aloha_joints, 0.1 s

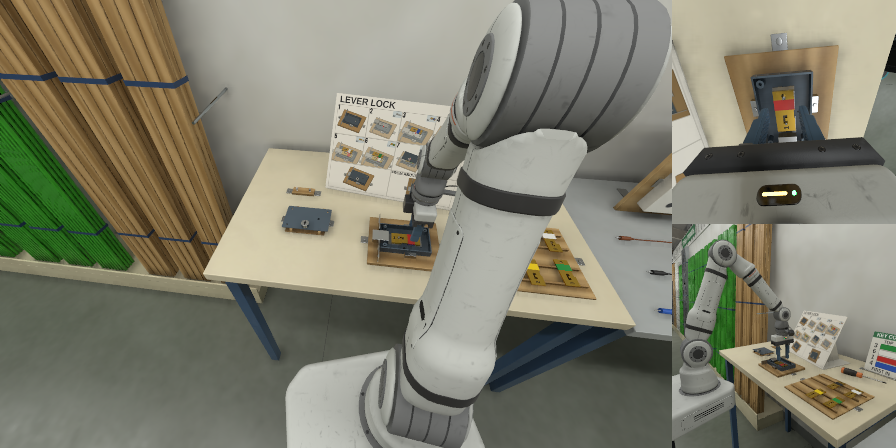R joints 21 14 125 0 40 85, 438 -149 945, 1 0 -100, -96 28 -1, 42. Torso joints 477. Base. Camera 2 137 1506, 66 -11 -75, -16 -99 0
[0.375, 0.250, 2.184, -0.001, 0.699, 1.486, 0.38, 0.477, 0.000, 0.000, 0.000]

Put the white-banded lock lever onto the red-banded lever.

[0.447, 0.235, 2.134, -0.013, 0.768, 1.293, 0.38, 0.477, 0.000, 0.000, 0.000]
